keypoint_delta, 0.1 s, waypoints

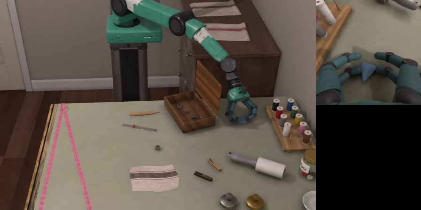R 365 1147 1504, 23 72 -66, -95 0 -32, 27, tips 18 -22 131, 18 21 131, -18 24 131, -18 -24 131. Camera 1162, 0 58 82, 100 0 0

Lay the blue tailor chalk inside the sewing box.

R499502500496500498508499501t500501498i500494497m500494498r500506498
